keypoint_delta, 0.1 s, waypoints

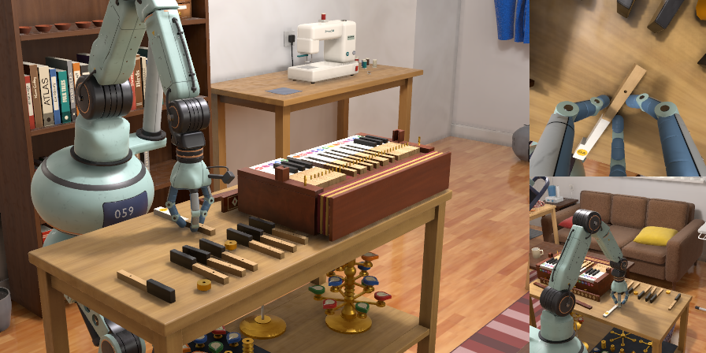R -171 586 1521, -1 100 0, -70 0 -71, 29, tips 0 -22 147, 19 11 147, -19 12 146. Base. Camera 602, 0 30 95, 100 1 0

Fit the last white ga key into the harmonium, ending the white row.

R500500500497500497504500503t500499500i500500500m500500500 B500500500
